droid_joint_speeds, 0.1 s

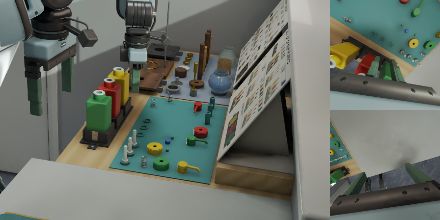R joints 139 53 -86 109 -70 106 -121, 443 -263 309, 0 -1 -100, 0 -100 1, 110. L joints 134 49 -107 119 98 -82 92, 438 216 146, -1 0 -100, 42 -91 0, 30. Torso joints 407. Base. Camera 887 -1062 717, -24 87 -43, 95 30 6

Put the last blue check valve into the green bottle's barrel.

[0.02, 0.00, 0.01, -0.01, 0.01, 0.01, 0.00, 0.00, -0.26, -0.44, -0.15, -0.76, -0.13, 0.28, 0.43, 0.73, -0.006, 0.000, 0.000, 0.00]
